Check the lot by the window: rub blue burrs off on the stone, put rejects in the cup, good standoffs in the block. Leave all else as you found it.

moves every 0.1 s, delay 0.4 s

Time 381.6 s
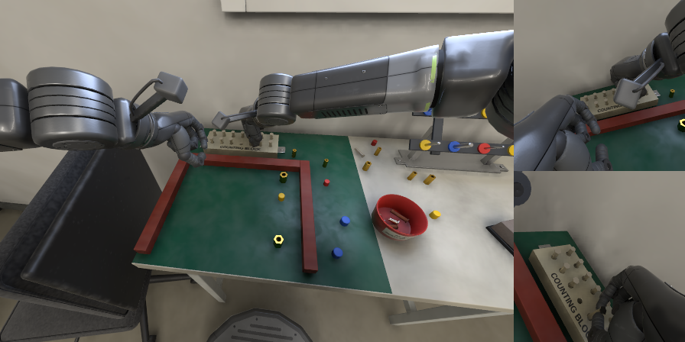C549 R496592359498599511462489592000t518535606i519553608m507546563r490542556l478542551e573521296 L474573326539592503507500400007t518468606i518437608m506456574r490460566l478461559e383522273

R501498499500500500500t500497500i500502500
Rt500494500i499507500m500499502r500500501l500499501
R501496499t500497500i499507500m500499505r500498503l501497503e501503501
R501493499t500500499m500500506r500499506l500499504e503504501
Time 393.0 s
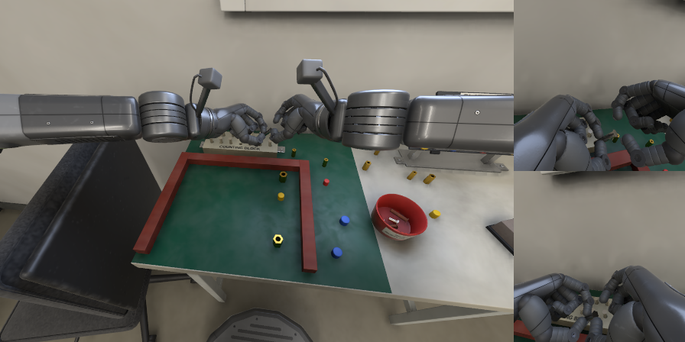C549 R509570343434573520519490598011t518528606i518566608m507544574r490540566l479539559e610529281 L506576343576564493490500400000t518464606i521446608m506455563r490457556l478458551e395532292

R500500499t500501500i501495500
R499500499t500502500i501495500
R499500499t500503500i500495500 L501499499
Rt500499500i500495500
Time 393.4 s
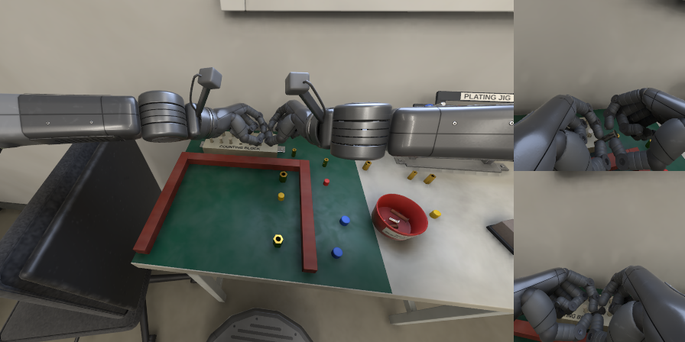C549 R507573343435572521520489597004t518533606i518560608m507544574r490540566l479539559e608531284 L506576343576564493490500400000t518464607i521446608m506455563r490457556l478458551e395532292

Rt500501499i500499499
Rt501504497i501497497m500500498r500500498l500501498 Lt501496498
Rt501506497i501496497m500500497r500500497l501500497 Lt501499499i500502499
Rm500500497r500500497l501501497 Lt500501500i500499500
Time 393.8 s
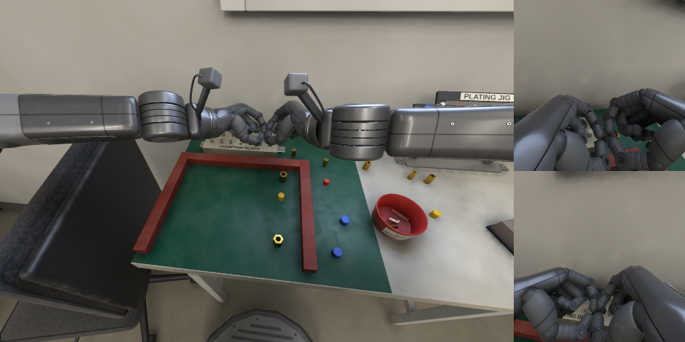C549 R506573343435572521520489597000t518535607i519555608m507544574r490540566l479539559e607531284 L506576343576564493490500400000t518464607i521446608m506455563r490457556l478458551e395532292

Rt500506498i501495498m500500497r500500497l501501497 Lt500501500i500498500
R500499499m500500497r500500497 Lt500502500i500497500
Ri501494497m500500497r500500497l500500498 Lt500503500i500497500
Rm500500497r500500497l500500498 Lt500505500i500493500m500500502r500501501l500501501
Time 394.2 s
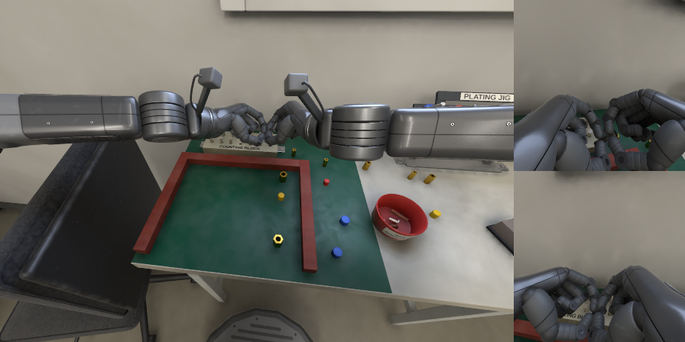C549 R506573343435572521520489597000t518535606i519554607m507544572r490540563l479539557e607531284 L506576343576564493490500400000t518464607i521447608m506455563r490457556l478458551e395532292

Lt500505501i499493500m500501506r500501502l500500503
Rm500500497r500501498l500501498 Lt500502500i498494500m500502507r500502506l500501504
Lm500501507r500501504
Rt501505498m500500497r499501498l500501498 Li498499500m500500505l501502505
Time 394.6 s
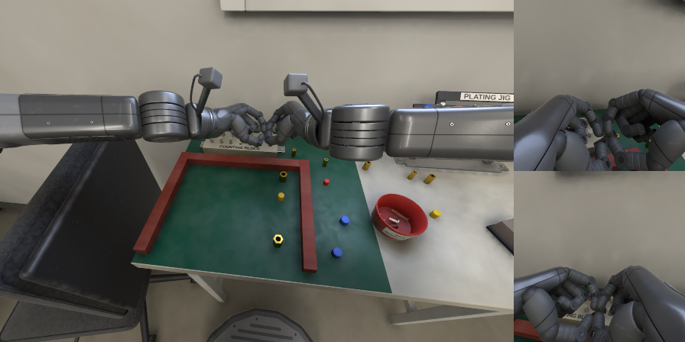C549 R506573343435573521520489597000t517536606i519554608m507544568r490540560l479540554e607531284 L506576343576564493490500400003t518467607i521443608m506455563r490457556l478458551e395532292

Lm500499504r500502503l501502503
Lr500502503l501501503
Rm500501499r500502499 Lr500501503
L500499499
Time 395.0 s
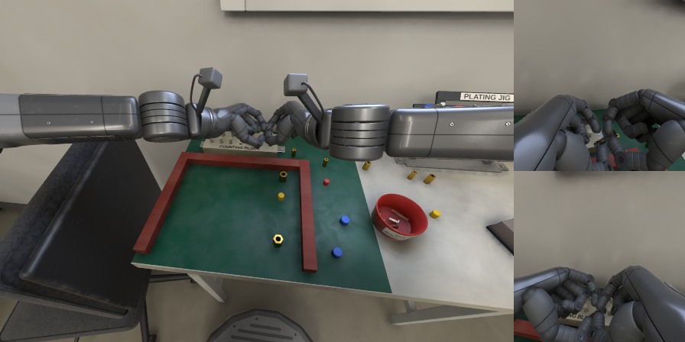C549 R506573343435573521520489597000t517536606i519554608m507544565r490541558l479541552e607531284 L506576343576564493490500400008t518470607i519436608m506457571r490459561l478459555e395532292

R503496499 L498501499
R505494498 L495502500r500499501l500500501
R505493498 L494501500
R504494499500499499500 L493499500r500499501
R501497502499496495500 L486497500500498504500
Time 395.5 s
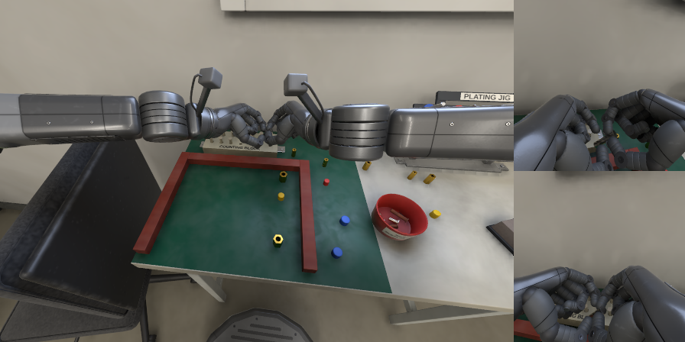C549 R506573343435573521520489597000t517536606i519554608m507545562r490543556l478542551e607531284 L506576343576564493490500400009t518470607i518436608m506456574r490461564l478461559e395532292

R495501507499493490500 L477496500501497508500t499503500i499497500
R485509513499488482500 L465494500501495514500t499507501i499493500e489479481
R477516518499483476500 L455494501501492519500e488478478
R471522523500480471500 L447492501501490524500t500504500e489478477
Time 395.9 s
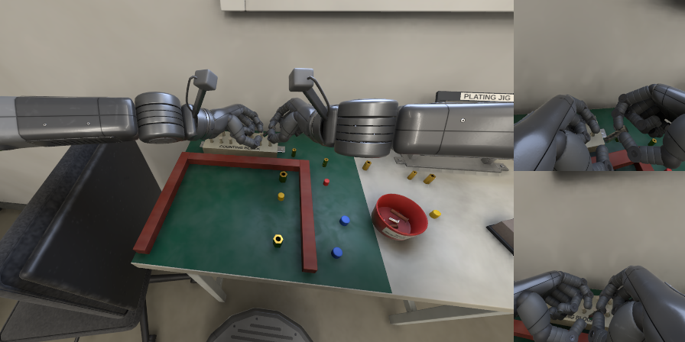C549 R508572343435573521519489598000t517536606i519554608m507545562r490543556l478542551e609530283 L503577343576564493490500400009t518470607i518436608m506456574r490460565l478461560e393533291

R468525524501480470500 L444493501500489527500t500501499e493480480
R468524523503481471500 L448492501499490527500e496483485
R473522519504483475500 L456494500498491523500e497494492
R481515514505487481500 L469495500498494517500e499498497
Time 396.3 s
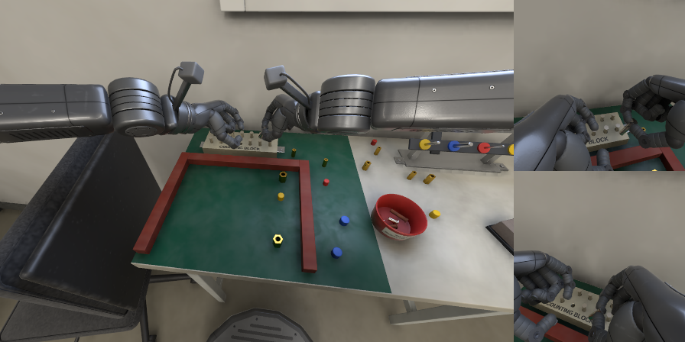C549 R503576348450586510500488599000t517536606i519554608m507545562r490543556l478542551e599523287 L490575344564577499498500400017t517476607i517430608m506456574r490460566l478461560e389526284

R489510509504492488500 L480496500498496512500e500498499
R495503504502496494500 L491497500499498507500
R499501500501499498500 L498498499500499503500
hold
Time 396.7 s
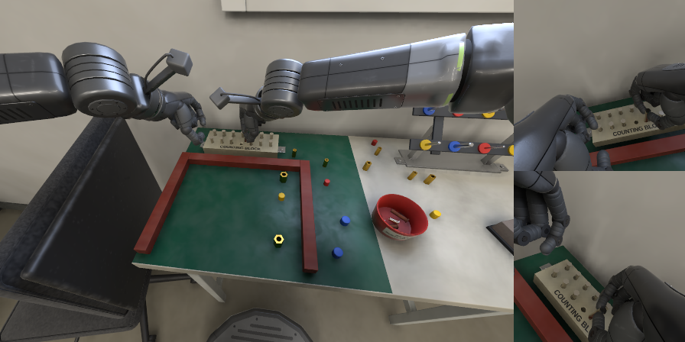C549 R492586357486599504470491595000t517536606i519554608m507545562r490543556l478542551e575520295 L468574345534594504512500401019t517477606i517429608m506456574r490460566l478461560e387521277

hold
hold
R501500499500500502500
R501502499500500504500
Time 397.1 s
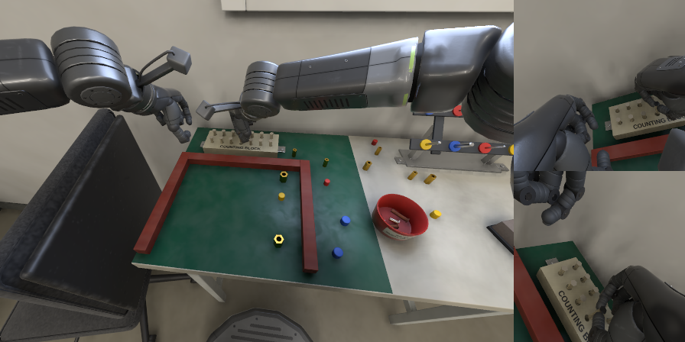C549 R489589360497600507462492592000t517536606i519554608m507545562r490543556l478542551e568521297 L461573345523597503516500401019t517477606i517429608m506456574r490460566l478461560e387520276

R501506498
R501509498500500502500t501504498i500496497
R501510499t500501499i500498499
R501509499t500499500i500501500
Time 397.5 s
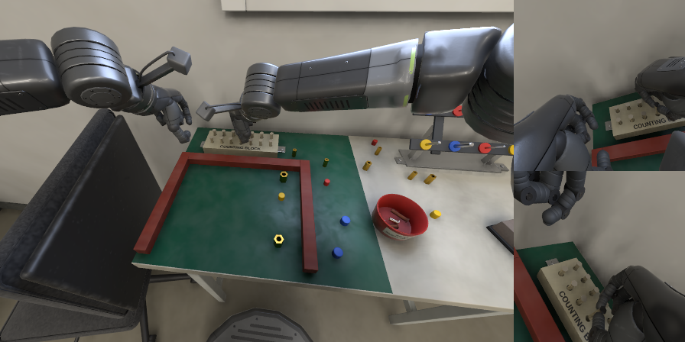C549 R489590359495600507462492592000t517536606i519554608m507545562r490543556l478542551e568521297 L462573345523597504516500401019t517477606i517429608m506456574r490460566l478461560e387520277

R501505499t500499500
Rt500498500i500502500
Rt500497501i500502500
R501498499t500495501i500507500m500499502r500499501l500499501
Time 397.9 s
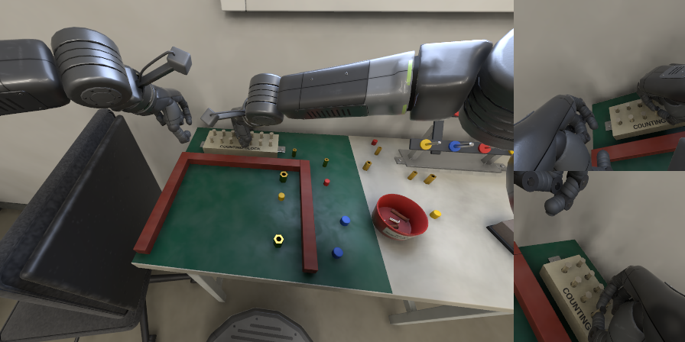C549 R489594359493600507462491592000t517535606i519554608m507545562r490543556l478542551e569524297 L461573345523597504516500401019t517477606i517429608m506456574r490460566l478461560e387520277

R501496499t500496500i499506500m500499506r500499502l501497503
R501492499t500499500m500499508r500498506l500498505
R502486499500500501500t500502500m499499507r500499504
R506481497499501501500t500499500i499504500m499500505l500500502e504489495
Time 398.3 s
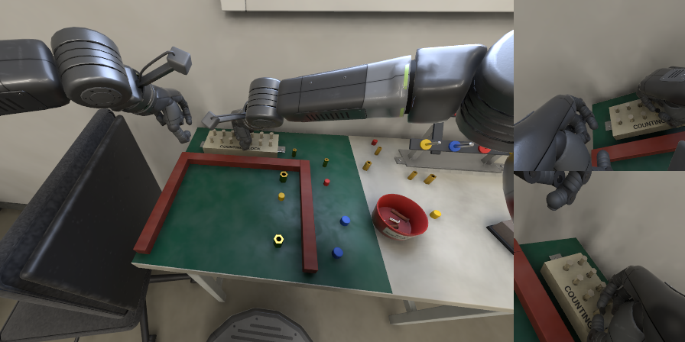C549 R489595359493600507462491592004t517532607i519557608m507545562r490543556l478541551e569524298 L462573345523597504516500401019t517477606i517429608m506456574r490460566l478461560e387520277

R515477493498504502500t500493501i499508500r500498503l501500502
R526475489498508504500m500500502r500498503
R542478485497513507500t500495500r500499503
R554482481495517509500t500499499m500500501l500500502e548487478
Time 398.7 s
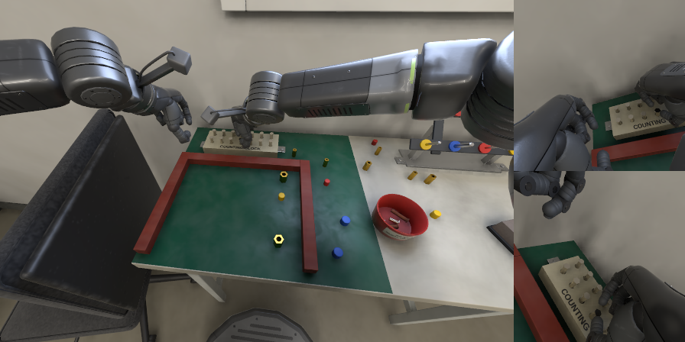C549 R489591359492599507463491592008t517530607i518562608m506543571r490541561l478539556e570523297 L462573345523597504516500401019t517477606i517429608m506456574r490460566l478461560e387520276

R560485478495518510500r500501501e554489472
R561487476495519511500r500501501l500500502e554493468
R563487476496519511500r500501501e555499464
R562488476497519511500e553504461
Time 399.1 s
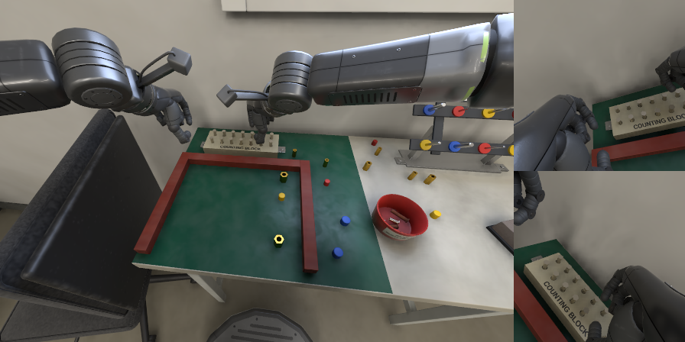C549 R502582355486599505476492597018t517523607i517570608m506543574r490539564l479539557e580517293 L462573345523597504516500401019t517477606i517429608m506456574r490460566l478461560e387520277

R558489478498518510500r500500501e548507460
R551490481499516510500e540508462
R539493485499511507500
R524494490499507504500 L500499499
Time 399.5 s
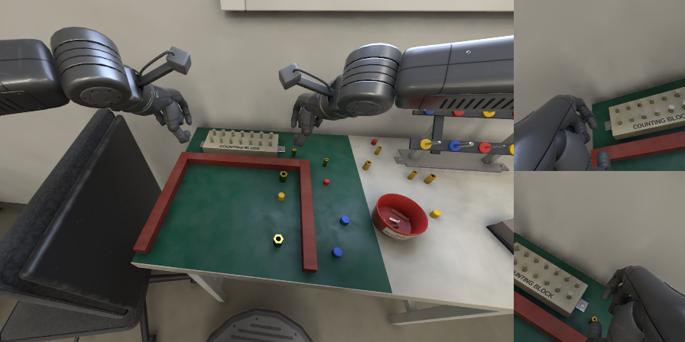C549 R526577346472596505503496600018t517524607i517570608m506543574r490540566l478539559e602514280 L461573345523597504516500401019t517477606i517429608m506456574r490460566l478461560e386520277

R511497495
R504498499500501501500
hold
R500499499500500500500
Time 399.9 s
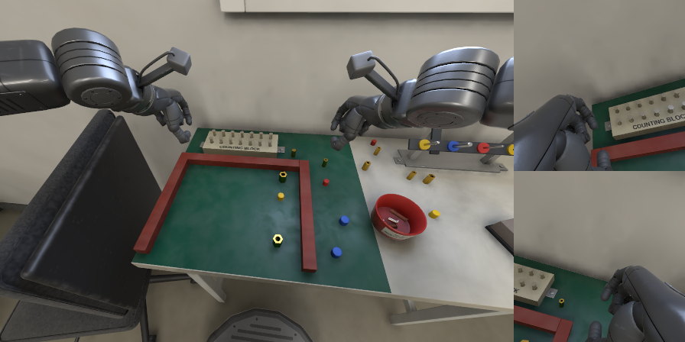C549 R544574340462592510523499597018t517524607i517570608m506543574r490540566l479539560e619518265 L461573345523597504516500401019t517477606i517429608m506456574r490460566l478461560e386520277

hold
hold
hold
hold
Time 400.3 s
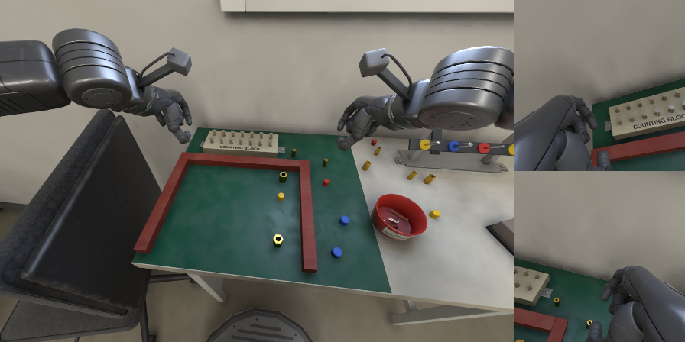C549 R546573339461591510525500597018t517524607i517570608m506543574r490540566l479539560e622519262 L461574345523597504516500401019t517477606i517429608m506456574r490460566l478461560e386520277

hold
hold
hold
hold
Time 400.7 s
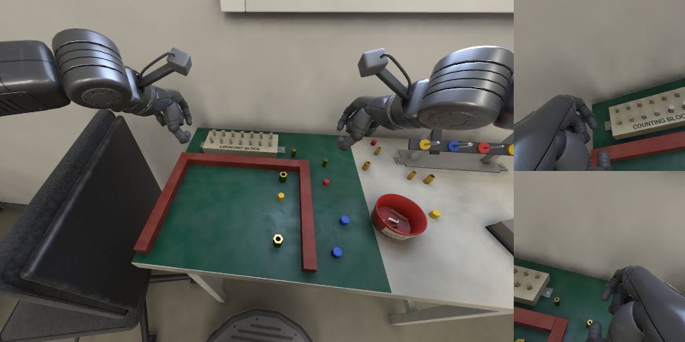C549 R546573339461592510525500597018t517524607i517570608m506543574r490540566l479539560e621519263 L461573345523597504516500401019t517477606i517429608m506456574r490460566l478461560e386520277

hold
hold
hold
hold
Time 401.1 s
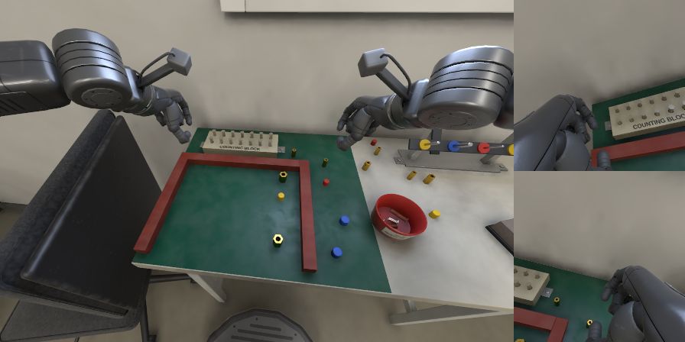C549 R546573339461592510525500597018t517524607i517570608m506543574r490540566l479539560e621519263 L461573345523597504516500401019t517477606i517429608m506456574r490460566l478461560e386520277

done
